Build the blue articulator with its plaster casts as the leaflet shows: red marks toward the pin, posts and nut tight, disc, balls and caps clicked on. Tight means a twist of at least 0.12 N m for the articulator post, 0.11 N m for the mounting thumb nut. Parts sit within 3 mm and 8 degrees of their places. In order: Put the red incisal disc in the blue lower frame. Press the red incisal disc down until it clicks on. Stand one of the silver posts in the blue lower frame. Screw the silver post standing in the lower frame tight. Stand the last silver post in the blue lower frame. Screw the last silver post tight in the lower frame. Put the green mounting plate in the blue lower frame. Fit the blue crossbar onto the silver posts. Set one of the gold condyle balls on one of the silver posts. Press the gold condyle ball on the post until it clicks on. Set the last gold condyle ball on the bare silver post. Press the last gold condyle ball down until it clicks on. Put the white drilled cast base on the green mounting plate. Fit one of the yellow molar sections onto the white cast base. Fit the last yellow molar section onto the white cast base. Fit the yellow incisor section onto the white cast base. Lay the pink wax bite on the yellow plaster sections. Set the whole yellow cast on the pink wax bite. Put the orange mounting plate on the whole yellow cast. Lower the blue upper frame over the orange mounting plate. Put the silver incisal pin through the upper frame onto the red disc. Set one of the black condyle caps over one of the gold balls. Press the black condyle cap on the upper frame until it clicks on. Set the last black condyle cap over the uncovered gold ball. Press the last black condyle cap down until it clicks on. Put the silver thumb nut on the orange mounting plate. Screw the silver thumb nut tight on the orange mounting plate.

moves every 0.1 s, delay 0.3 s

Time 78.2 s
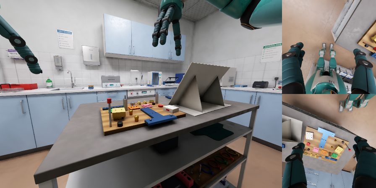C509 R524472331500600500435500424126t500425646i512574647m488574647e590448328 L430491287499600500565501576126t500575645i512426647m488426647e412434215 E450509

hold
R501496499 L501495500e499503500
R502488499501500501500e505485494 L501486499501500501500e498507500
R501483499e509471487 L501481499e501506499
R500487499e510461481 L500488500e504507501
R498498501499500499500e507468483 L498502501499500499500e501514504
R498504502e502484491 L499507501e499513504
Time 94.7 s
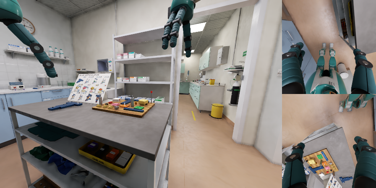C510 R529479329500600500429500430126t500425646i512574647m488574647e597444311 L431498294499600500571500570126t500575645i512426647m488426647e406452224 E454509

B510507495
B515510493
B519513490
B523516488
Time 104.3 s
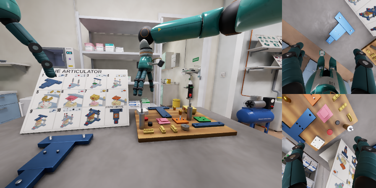C510 R505514360500600500451500413126t500426646i512573647m488573647e575453332 L433496291499600500570501572126t500575645i512426647m488426647e409450221 E454509

R500509500t500506500i500489500m500489500 L478500452
R500509500t500506500i500488500m500488500 L478500452
R500509500t500506500i500488500m500488500 L478500452
R500509500t500508500i500488500m500488500 L478499452
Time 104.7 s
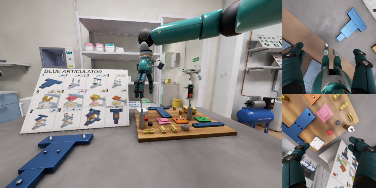C510 R505517360500600501451501413101t500439645i512558647m488558647e575454333 L424495272499600501570500572126t500575645i512426647m488426647e399450203 E454509

R500508500t500508500i500488500m500488500 L479499454e496498450
R500508500t500509500i500488500m500488500 L483500462e500496458
R501509500t500509500i500488500m500488500 L487500471e501500469
R500509500t500509500i500495500m500495500 L491500481e501501479
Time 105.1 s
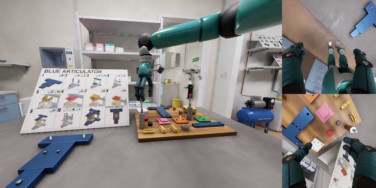C510 R505521360500600501451501413079t500447646i512543646m488543646e575455333 L414495251499600501570500572126t500575645i512426647m488426647e393451180 E454509

R500509500t500510500i500495500m500495500 L494501489
R500508500t500512500 L497500495
R500508500t500503500
R500509501t500512497i500488497m500488497
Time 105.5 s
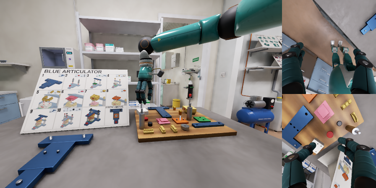C510 R505525360500600501451501413055t500458646i512531647m488531647e575457333 L408496237500600500570500572126t500575645i512426647m488426647e393451165 E454509

R500509501t500503500i500499500m500499500
R500509500t500512498i500493499m500493499
R500508499t500500501i500505501m500505501
R500508500
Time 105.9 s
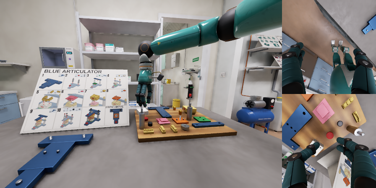C510 R505528360500600501451501413040t500468645i512526646m488526646e574458334 L408496236500600500570500572126t500575645i512426647m488426647e393451164 E454509

R500509500t500496501
R500509500
R500509500
R500508500
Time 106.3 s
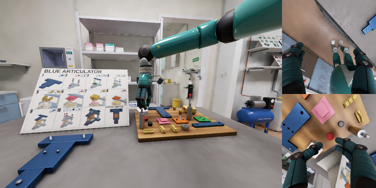C510 R505532360500600501451501413034t500474645i512525646m488525646e574459334 L408496236500600500570500572126t500575645i512426647m488426647e393451164 E454509

R500508500
R500507500
R500505500
R500503500
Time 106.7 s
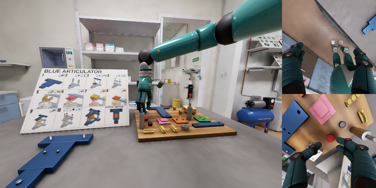C510 R505536360500600501451501413038t500472645i512527646m488527646e573460335 L408496236500600500570500572126t500575645i512426647m488426647e393451164 E454509

R500502500
hold
hold
R500500500
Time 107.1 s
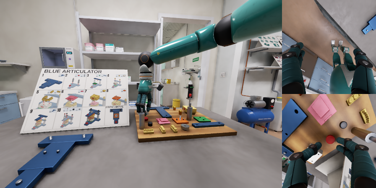C510 R505538360500600501451501413038t500472645i512527646m488527646e573461335 L408496236500600500570500572126t500575645i512426647m488426647e393451164 E454509

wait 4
R499508498t500502500i500499500m500499500
R498516497t500507498i500495499m500495499
R499517498t500503500i500498500m500498500
R500512500t500508498i500494499m500494499
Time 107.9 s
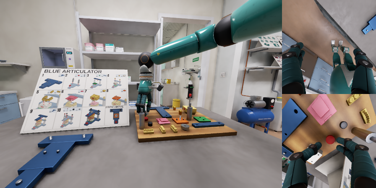C510 R505539360500600501451501413038t500472645i512527646m488527646e573461335 L408496236500600500570500572126t500575645i512426647m488426647e393451164 E454509

R500507500t500497501i500501501m500501501
R500504500
hold
hold
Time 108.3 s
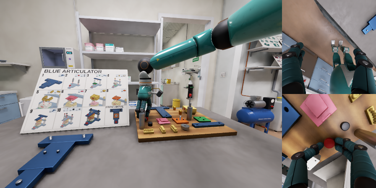C510 R505545359500600501451501413027t500478644i512523646m488523646e572464335 L408496236500600500570500572126t500575645i512426647m488426647e393451164 E454509

hold
Rt500508500i500492500m500492500
Rt500501500i500499500m500499500
Rt500504499i500496499m500496499
Rt500506498i500494498m500494498
Ri500494499
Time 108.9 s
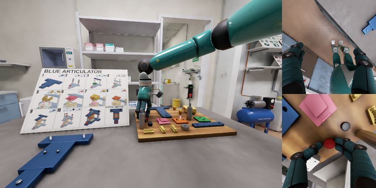C510 R504546359500600501451501413031t500475645i512523647m488523647e572464336 L408496236500600500570500572126t500575645i512426647m488426647e393451164 E454509

Rm500496499
hold
hold
R500497500t500505499
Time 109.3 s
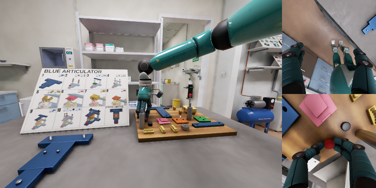C510 R505546359500600501451501413023t500479645i512519646m488519646e572464336 L408496236500600500570500572126t500575645i512426647m488426647e393451164 E454509

R500492500i500497499
R500483500
R499474498e503487497
R494463494
R490456489500499499500
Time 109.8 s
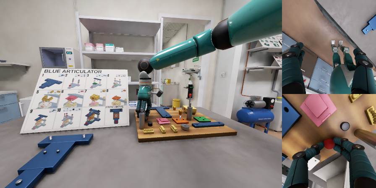C510 R505544359500600501451501413022t500479645i512519646m488519646e572463335 L408496236500600500570500572126t500575645i512426647m488426647e393451164 E454509

R486464484500492499500
R482476480500485500500
R479487478500479500500
R477495476499474500500
